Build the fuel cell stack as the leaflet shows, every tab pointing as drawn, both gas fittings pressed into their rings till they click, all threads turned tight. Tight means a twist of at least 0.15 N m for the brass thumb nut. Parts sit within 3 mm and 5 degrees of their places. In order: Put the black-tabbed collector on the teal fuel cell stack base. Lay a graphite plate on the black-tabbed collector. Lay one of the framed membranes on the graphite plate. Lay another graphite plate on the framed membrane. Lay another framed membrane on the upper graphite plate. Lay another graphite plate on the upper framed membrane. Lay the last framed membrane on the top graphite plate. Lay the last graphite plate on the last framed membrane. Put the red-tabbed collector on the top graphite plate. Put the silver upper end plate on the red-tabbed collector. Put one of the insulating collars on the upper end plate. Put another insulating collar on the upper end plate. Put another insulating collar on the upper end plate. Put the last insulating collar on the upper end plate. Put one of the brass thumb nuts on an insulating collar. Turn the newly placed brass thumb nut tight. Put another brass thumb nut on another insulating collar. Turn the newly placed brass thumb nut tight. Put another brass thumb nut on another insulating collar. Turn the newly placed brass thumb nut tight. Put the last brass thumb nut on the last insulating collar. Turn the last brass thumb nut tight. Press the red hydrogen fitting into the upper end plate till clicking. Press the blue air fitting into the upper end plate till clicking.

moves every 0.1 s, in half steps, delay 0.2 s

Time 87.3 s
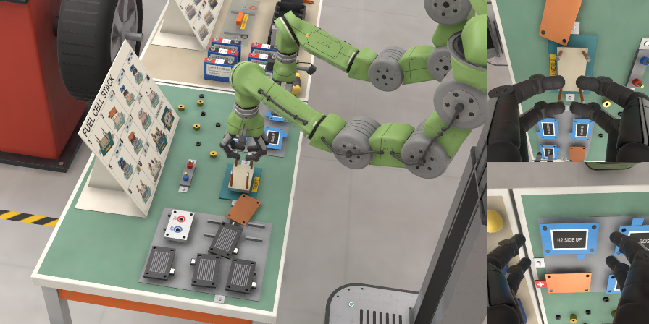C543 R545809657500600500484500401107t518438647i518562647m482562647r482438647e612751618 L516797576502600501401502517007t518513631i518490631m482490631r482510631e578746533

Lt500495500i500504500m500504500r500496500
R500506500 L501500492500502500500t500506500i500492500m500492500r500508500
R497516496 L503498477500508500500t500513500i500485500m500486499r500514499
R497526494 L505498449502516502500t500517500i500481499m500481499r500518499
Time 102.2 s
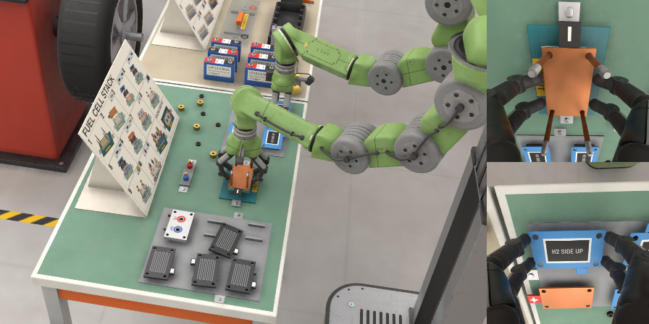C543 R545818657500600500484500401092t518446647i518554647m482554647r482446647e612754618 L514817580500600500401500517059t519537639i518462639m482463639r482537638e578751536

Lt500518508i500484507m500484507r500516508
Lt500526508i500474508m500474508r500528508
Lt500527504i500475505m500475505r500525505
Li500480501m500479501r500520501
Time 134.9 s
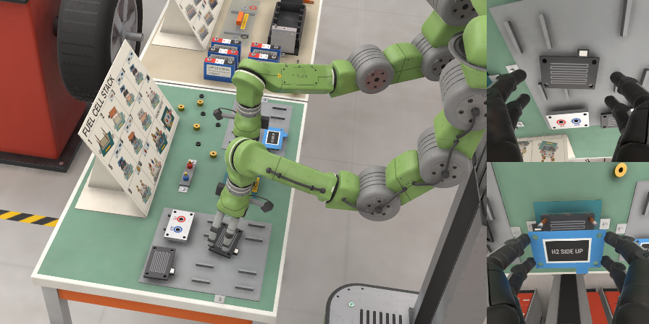C543 R516797578500600500517500599092t518445647i518553647m482554647r482446647e592736594 L505809524487599506465501406107t519562647i518439647m482438647r482562646e588762511

R493518505 L502534500
R495520505500502500500 L500538500
R498520502 L502536500500500502500
R500520502500500500500 L504528499t500496500i500502500m500502500r500497500
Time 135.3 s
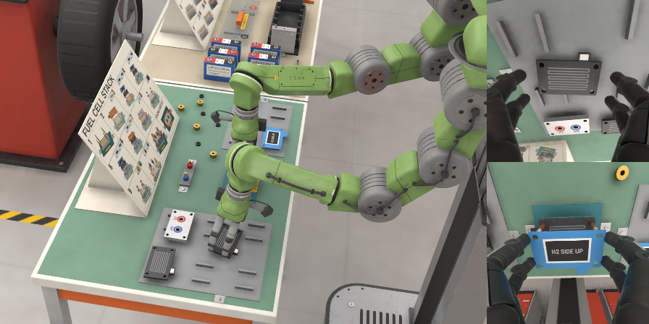C543 R514800579500600500518500598092t518445647i518553647m482554647r482446647e590737594 L504815524486599505466500406107t519562647i518439647m482438647r482562646e589764511

R504528499 L504516501t500494500i500507500m500508500r500494500
R504536499 Li500504500m500504500
R504538499 Li500504500m500504500r500494500
R502532502 Li500505500m500504500r500495500
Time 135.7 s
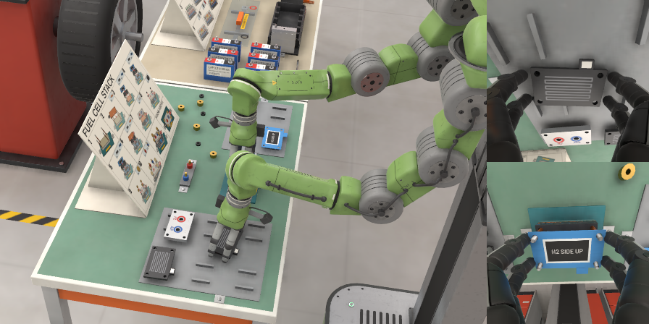C543 R514806578501600500518500598092t518445647i518553647m482554647r482446647e589739594 L505819524485599505466500406098t519557647i518443647m482443647r482557646e590764510

R500522502 Lt500498500
R502514502t500504500i500494501m500494500r500507500 Lt500497500m500499500r500499500
Rt500501500i500498500m500498500r500502500 Lt499500500i500501500m500501500r500498500
Rt500499500i500501500m500501500r500499500 Lt500497501i500507501m500508501r500492501
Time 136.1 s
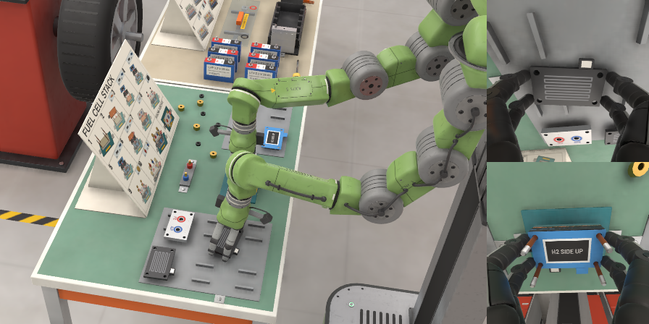C543 R514811579500600500518500598092t518445647i518553647m482554647r482446647e589741594 L505819524485599505466500406094t519555646i518445646m482444647r482554646e590764510

Rt500499500i500501500m500501500r500499500 Lt500495501i500510501m500512501r500489501
Rt500498500i500502500m500502500r500498500
Rt500497500i500503500m500503500r500497500 Lm500510500
Rt500496500i500504500m500504500r500496500
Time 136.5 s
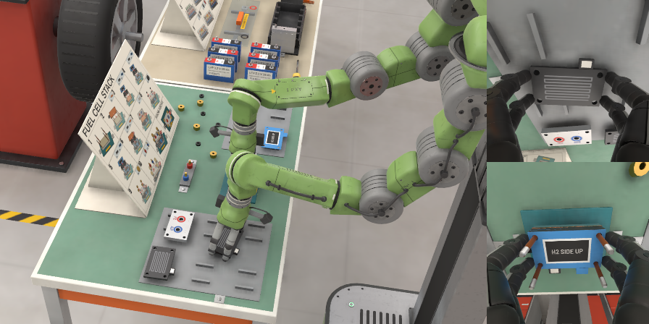C543 R514812579500600500518500598097t518442647i518556647m482556647r482443647e589741594 L505819524485599505466500406092t518555647i518446647m482446647r482554646e590764510

Ri500504500r500498500
Rt500499500r500499500
Rm500501500r500499500
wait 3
R502486500 Lt500492500i500514500m500514500r500484500
R502470500 L502496500t500490500i500516500m500517500r500482500
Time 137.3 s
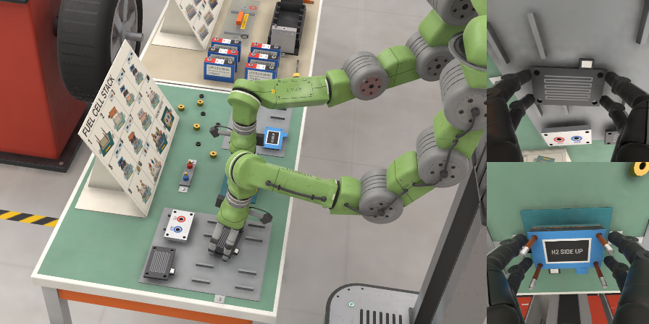C543 R514812579500600500518500598103t518440647i518559647m482559647r482440647e589741594 L505819524485599505466500406092t518555647i518446647m482446647r482554646e590764510

R502444502e500472500 L502484500i500516500r500481500e498502500
R503428508t500498500i500503500m500503500r500498500 L503468506
R509432533 L506448529500498500500r500482500
R517452564i500502500 L510434559500494498500t500491500i500515500m500516500r500483500
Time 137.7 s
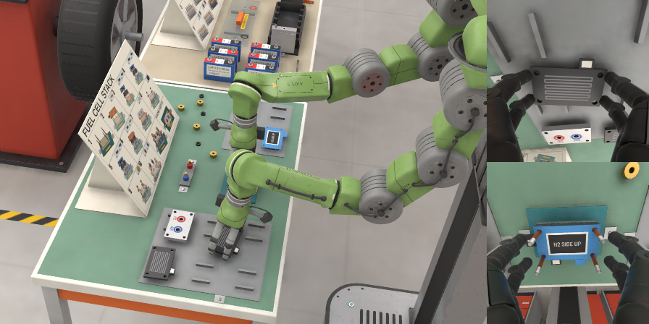C543 R514802579500600500517500598104t518439647i518560647m482560647r482440647e590737595 L505816524485599505466500406091t518554647i518447647m482446646r482553646e590765510

R525474593 L511426581499492496500t500492500i500514500m500515500r500484500
R527488607 L513430595499492494500i500513501m500514501
R527496611 L515442605499492492500t500493501i500512501m500513501r500485501
R527496611 L515456611499490490500r500486501
